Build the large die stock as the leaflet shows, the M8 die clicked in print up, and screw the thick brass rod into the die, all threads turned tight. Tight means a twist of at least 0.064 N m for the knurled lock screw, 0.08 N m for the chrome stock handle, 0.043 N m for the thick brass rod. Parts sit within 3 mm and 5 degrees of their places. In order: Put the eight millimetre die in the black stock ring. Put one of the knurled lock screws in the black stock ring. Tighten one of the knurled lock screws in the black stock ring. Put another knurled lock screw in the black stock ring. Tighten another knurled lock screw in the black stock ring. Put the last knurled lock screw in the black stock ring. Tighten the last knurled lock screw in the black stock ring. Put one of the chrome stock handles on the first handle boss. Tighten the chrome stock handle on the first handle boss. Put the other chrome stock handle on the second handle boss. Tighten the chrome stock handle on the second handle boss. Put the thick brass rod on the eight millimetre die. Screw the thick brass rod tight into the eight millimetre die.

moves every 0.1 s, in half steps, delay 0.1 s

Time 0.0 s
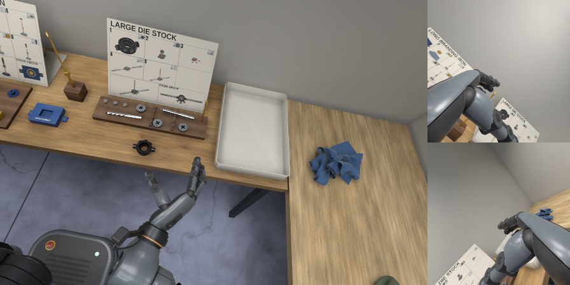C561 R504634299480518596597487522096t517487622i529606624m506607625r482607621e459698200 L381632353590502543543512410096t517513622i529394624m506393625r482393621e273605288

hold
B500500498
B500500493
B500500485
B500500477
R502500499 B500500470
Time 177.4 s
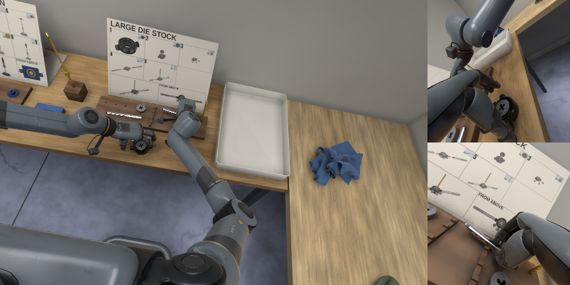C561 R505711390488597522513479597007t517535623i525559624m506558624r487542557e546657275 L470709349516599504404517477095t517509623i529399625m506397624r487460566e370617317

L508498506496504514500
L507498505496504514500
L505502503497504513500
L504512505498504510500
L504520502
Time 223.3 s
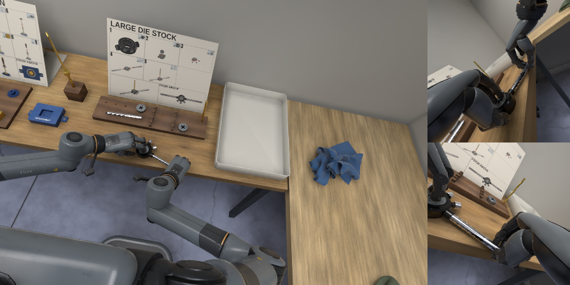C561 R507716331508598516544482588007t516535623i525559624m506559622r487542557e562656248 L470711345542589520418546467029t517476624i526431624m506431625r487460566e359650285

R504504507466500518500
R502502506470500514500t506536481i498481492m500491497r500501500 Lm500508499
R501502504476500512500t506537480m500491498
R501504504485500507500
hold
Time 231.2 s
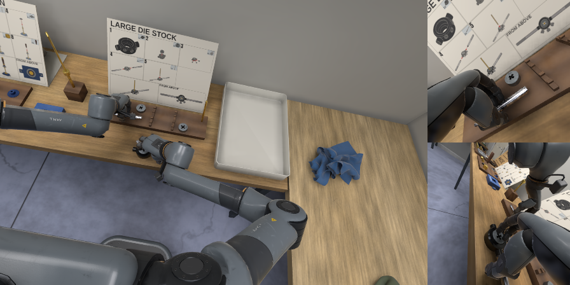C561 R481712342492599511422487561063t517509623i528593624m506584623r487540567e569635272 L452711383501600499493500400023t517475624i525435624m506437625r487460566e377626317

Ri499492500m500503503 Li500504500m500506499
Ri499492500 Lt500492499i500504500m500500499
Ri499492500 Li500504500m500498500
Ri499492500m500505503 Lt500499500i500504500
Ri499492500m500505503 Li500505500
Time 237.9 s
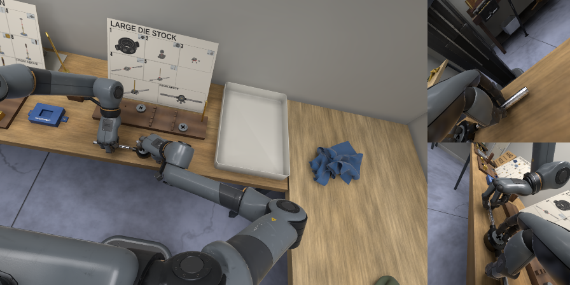C561 R480712343491599511422486561060t517509623i527588625m506583624r487540567e569636272 L444715350506600499509501600006t517467623i524444625m506445622r486457556e399614327

Ri499494500m500506503
Rm500507503 L501502502
Ri499494500m500507503 L503502500
Rm500508503
Ri499494500
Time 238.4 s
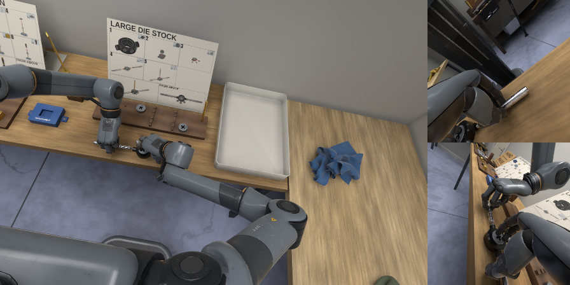C561 R480712343491599511422486561059t517509623i527587625m506583624r487540567e570636272 L444715349506600499509501600006t517467623i524444625m506445622r486457556e400614327

hold
Rm500509503
Ri499494500
Rm500510503 L501500502
L503500500
Rm500510503 L507500502
Rm500511503 L508500504
L508502504
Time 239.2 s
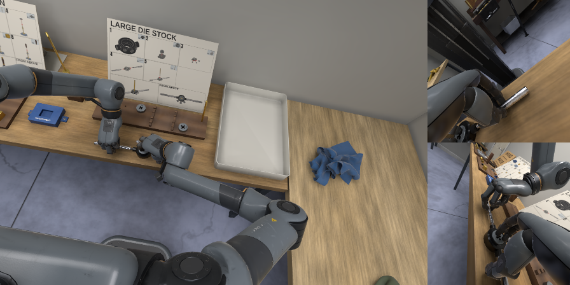C561 R481712342491599511422486561059t517509623i527585625m506583624r487540567e570636272 L445715349506600499509501600006t517467623i524444625m506445622r486457556e400614327

L505502503
Rm500510502
hold
hold
L503502500512500498500
L503502497523500497500
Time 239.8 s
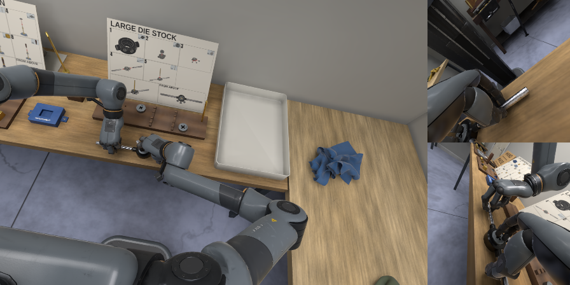C561 R481712342491599511422486561059t517509623i527584625m506585625r487540567e570636272 L446715349506600499509501600006t517467623i524444625m506445622r486457556e401614327

L502504496526500497500
L503504497524500498500t504474490i499516493m500510495
L503504500514500499500t501491498i500506498m500503499
Ri500496500 Lt500501500i500499500m500499500
hold
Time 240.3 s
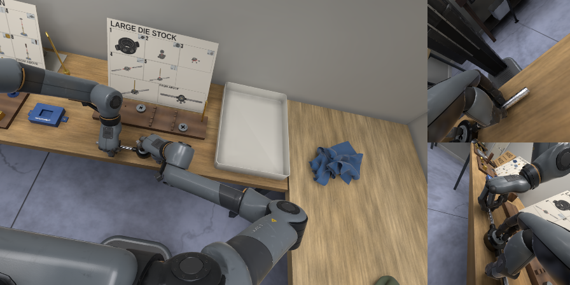C561 R481712342491599511422486561059t517509623i527584625m506585625r487540567e570636272 L446715348508598519509480598007t517468623i524444625m506445622r486457556e395606328

Lt500501500i500498500m500498500
Lt500502500i500498500m500498500
Lt500505500i501493500m500494501r500501502
Ri500496500m500510501 Lt500506499i501490499m500489501r500501505
Lt500503500i501493500m500492502r500501505
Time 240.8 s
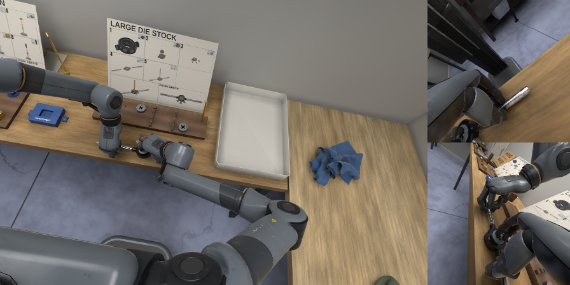C561 R481712342491599511422486561060t517509623i527585625m506585625r487540567e570636272 L446715348509598519509480598014t517471623i525440625m506441623r486457557e395606328

Ri500497500 Lm500496501r500501505
R503524497 L498498501t500502501i500497501m500497501r500501505
R503512497 L500482503500498500500t500507500i501490500m500492500r500501504
R503498497 L498468504499492498500t500513500i501486500m500486500r500501503
R500484500i500495500 L498470504496474498500t500517500i502483500m500483500r500501502
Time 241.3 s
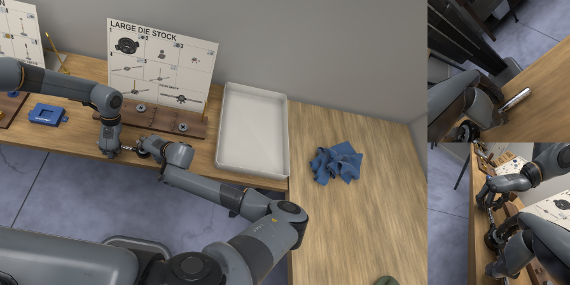C561 R481712342491599510422487562061t517509623i527586625m506587625r487540567e570635272 L447714348508598519508480598030t517477624i526430625m506430625r487459565e394604328

R498474501497498497500t500501500i500498500m500501500 L501480502495454497500t500518500i502483500m500482500
R500478503499488498500i500501500m500492499 L500486500492442496500t500518500i502483500m500482500
R501488504500478503500i500502500m500490499 L500488500492438496500t500518499i501486500m500482500
R502494509501476504500t500504500i500501500m500502499 L500494500492454496500t500516498i501485498m500484500
R502500509499478506500t500510500i500496500m500501500r500500498 L500498500495472497500e482498494
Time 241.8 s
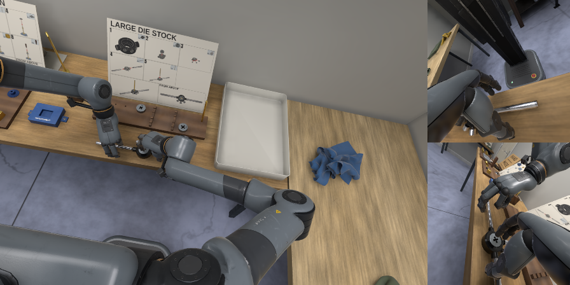C561 R481707343492599508417489555059t517509623i527582625m506587625r487540567e571627277 L446708349503599516466486593083t517503624i528403625m506403625r487460567e385602326

R504502507498480504500t500500501i500501500m500497500r500499500 L501498502497478497500
R501502504500480503500t500497500 L501496502499480498500
R497502505501480504500r500500501 L500496500497480500500
R496502508501482504500i500501500e437398581 L500496500497480500500e495500497
R505502512501476504500e408392586 L497496500496474498500
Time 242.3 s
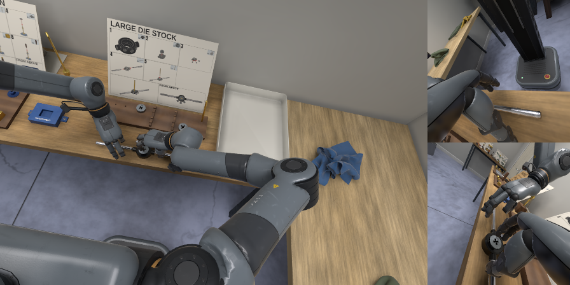C561 R481708344486599506408484536057t517511624i527583625m506584625r487540567e566609290 L447707349501599513445490583096t517513622i529394623m506393625r487460567e381602325

R510502515502462506500e392416576 L498496501495462497500
R510502515501454507500e411466553 L500494500495456497500
R507502515501450507500e440508531 L500490500495450497500
R506504513500446510500e461538522 L501488502495442497500
R505516509499460508500 L503492500497444497500
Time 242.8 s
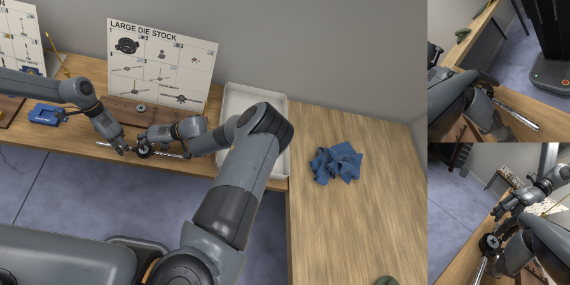C561 R482708349478598502402478501057t517510624i527584625m506584625r487540567e543594307 L446705349499600508418495557096t517513622i529394623m506393625r487460567e374600322

R503526503500480503500e494550502 L503490503506450498500
R499528498e509544495 L500490503516458500500
R502524499e507536496 L500492503525468502500
R500520500500500500500e502526496 L502494506535478505500
R502520499e503526497 L502498509543488508500
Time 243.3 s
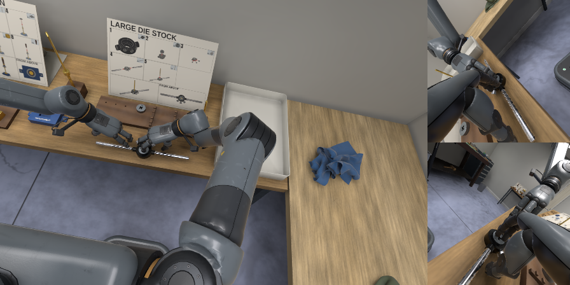C561 R483713350475597497405475482057t517510624i527584625m506584624r487540567e541606308 L447702350495599516401493515096t517513622i529394623m506393625r487460567e367594318

R502522499 L503500510550498513500
L501502514558504517500e587444530
Rm500499501 L500502518563506520500e573478525
L497506518563508523500e548518520
R499520498i500498500 L494508518563510523500e527548517
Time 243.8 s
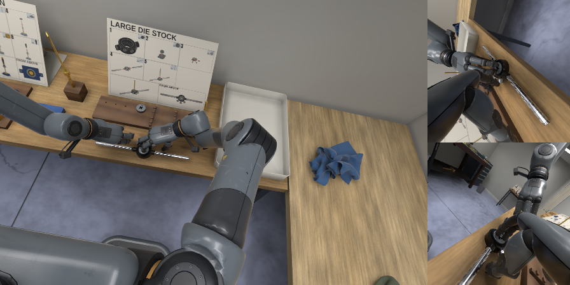C561 R483713350472596497406472482059t517510624i527585624m506585624r487540567e542608307 L447701354484577562403476504096t517513622i529394623m506393625r487460567e382583323

Rm500497501 L494508518565510522500e507574512
Ri500497501m500497502 L498508517565510522500e497598505
L500510518565508522500e486610496
Rm500497502 L501510520562508522500e487610487
L500512518556508521500e485604479
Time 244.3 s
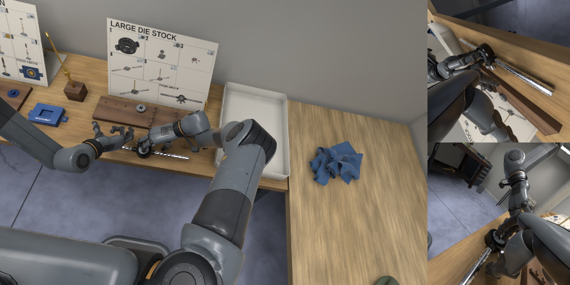C561 R483713350472596497406472482058t517510623i527584625m506585624r487540567e542608307 L446701360480525595409458492096t517513622i529394623m506393625r487460567e384604325

L506518513538506515500e489586478
Ri500498500 L515524506518502506500e498564481
L515520503507502502500e501538489
hold
L501504504
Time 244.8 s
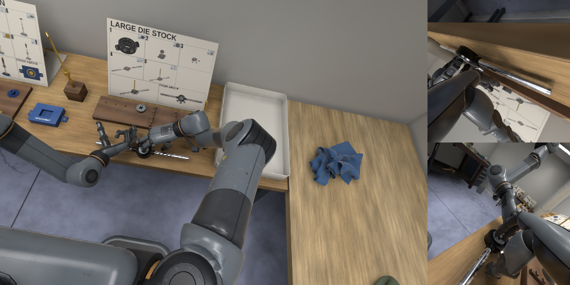C561 R483713350472596497406472482057t517510623i527583625m506584624r487540567e542609307 L449703362483493598413454482096t517513622i529394623m506393625r487460567e383624321

hold
Ri500498499
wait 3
Rm500498502 L498502504
hold
hold
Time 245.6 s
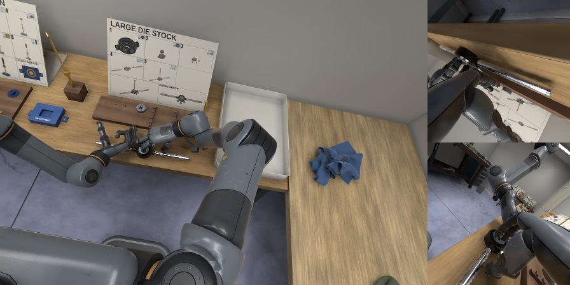C561 R482713350472596498406472482057t517510623i527583624m506583624r487540567e542608307 L449703362484493598413453482096t517513622i529394623m506393625r487460567e383624321

R502524499i500499501m500498503
R503526500 L501502504
Re497516500 L504502505
R500528500 L507504505497498500500e494512492
L505518503e489526486
L500532503e497530487
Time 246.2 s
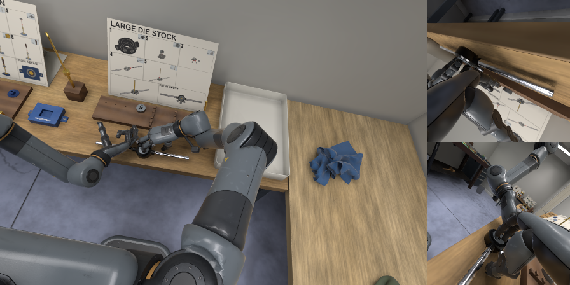C561 R483713350471596498406471482058t517510623i527584625m506584625r487540567e543610306 L450703362483493598413453482096t517513622i529394623m506393625r487460567e382625320

L498524501e497522490
L499516496e491516489
L496514480e484520484
L495514463
L493516451i500497499
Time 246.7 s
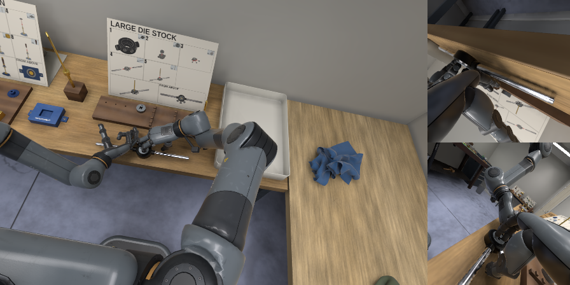C561 R483713350471596498406471482057t517510623i527583625m506584625r487540567e543610306 L450706361482494598413455482096t517513622i529396624m506393625r487460567e379630317

Ri500499499 L493516444
Rm500496501 L491518442i501495498
Rm500495501 L491518445
L493518457i501492497
Rt501500500 L493516469i501490496
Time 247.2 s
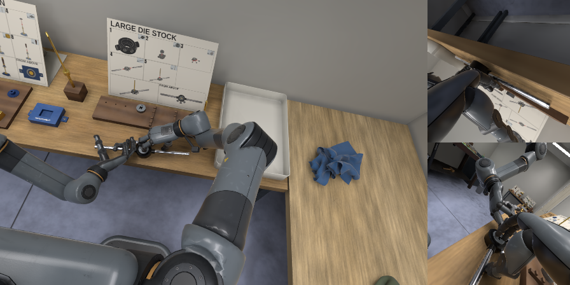C561 R483713350471596498406471482058t516510623i527583624m506585625r487540567e543610306 L449705349481493598412456480096t517513622i528400625m506393625r487460567e377633314

Rm500494501 L495502481i501488496
L494488492i501488495e494482508
Rt502501500i500500501 L498486504i501490496
L503492513i500497498
Ri500501501m500494501 L502498512i500502501
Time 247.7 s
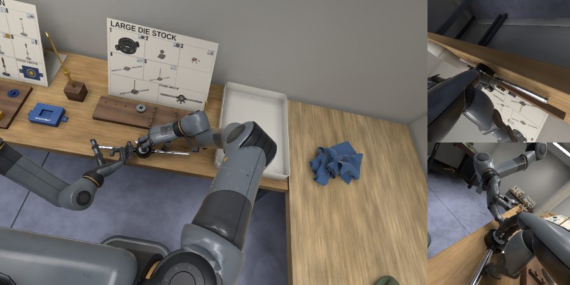C561 R482713350471596498406471482058t516509623i527582624m506585624r487540567e543610306 L448703345483494598413454482096t517513622i529390622m506393625r487460567e375632314

Li500502501
Rm500493501 Li500502501
Rt502501501
hold
Ri500501501m500492501
L499502508
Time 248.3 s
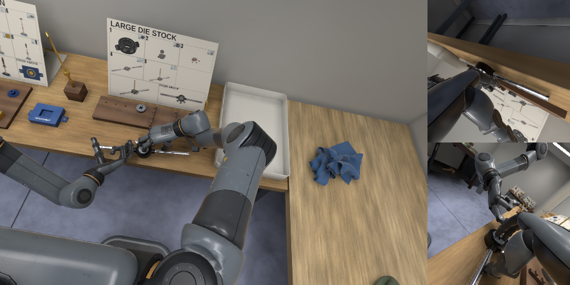C561 R483713350471596497406471481058t517510624i527583625m506585625r487540567e543610307 L448703346483494598413454482096t517513622i529394623m506393625r487460567e375631314

Ri500502500m500492500 L502502524500490500500
Ri500502500 L504504546502480499500
Rm500491500 L504506564
Rt502501499 L500508572500496500500e510490510
Rm500491500 L499520550e514496507
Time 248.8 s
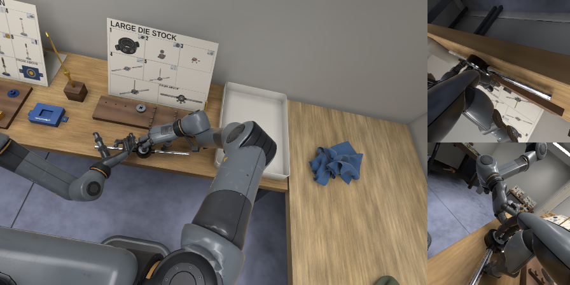C561 R483713350471596497406471481057t517510624i527583625m506585625r487540567e543610307 L449703354474493596415454474096t517513622i529394623m506393625r487460567e378633315

Ri500503500 L500532518
L500526500
Rm500490499 L499516493
L499516477
L500516459i500498499
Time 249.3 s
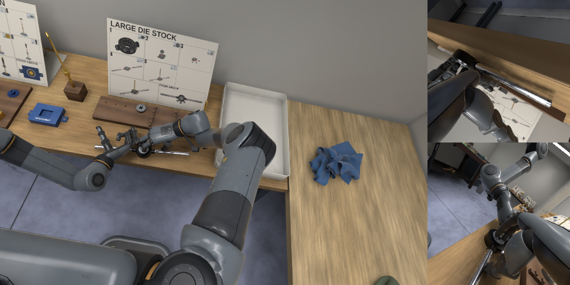C561 R483713350471596498406471481057t517510623i527582625m506585625r487540567e543610307 L449706360473493596415455473096t517513622i529395624m506393625r487460567e380633315

L500516446
Ri500504500 L499516442i500495498e502520490
Rt502501501 L499516442i501492497e504518492
Rm500489500 L498516447i501490497e502518490
Rm500489500 L498516457497502505500i501489496e501514492
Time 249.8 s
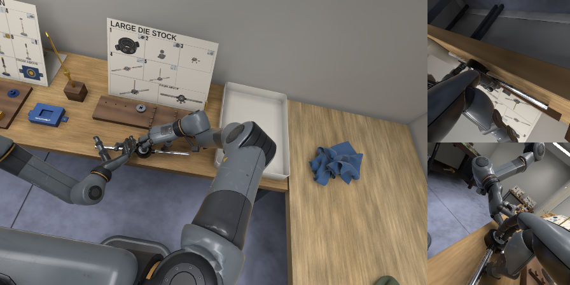C561 R483713350471596497406471481058t517510623i527583624m506585624r487540567e543610307 L449706349473493596414456472096t517513622i528400626m506393625r487460567e379636313

Ri500500501 L499514467i501487495
Rt502502500i500498500 L499500480i502485494
Ri500497500 L499486493i502483494
L503484503i502486494
Ri500497500 L501492514
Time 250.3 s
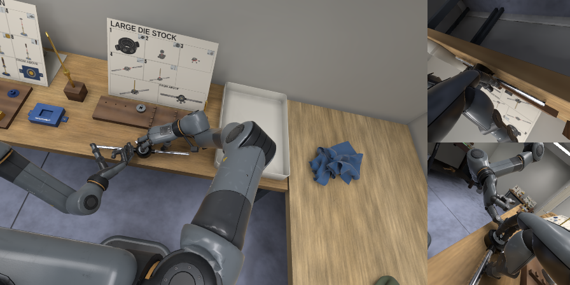C561 R482714350472596498406472481059t517509624i527586625m506583623r487540567e543610307 L448704343473493596415455473096t517513622i529392622m506393625r487460567e378637312

Ri500497500m500490502 L501498538i500501500
Rt502503500i500496500 L501502564i499507504e503480513
L500504578i499508504e507478515
L501508577e507482512
Rm500491501 L501520548
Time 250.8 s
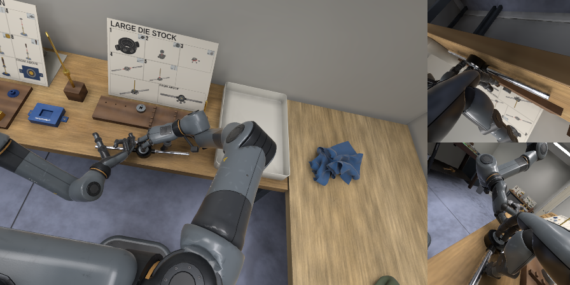C561 R482713350471596498406472481057t517509624i527584625m506583624r487540567e543610307 L448703354474493596415454473096t517513622i529391622m506393625r487460567e378633315

L501530517i500501501
L500524500
L499516493
Ri500498500 L498516478
L498514460
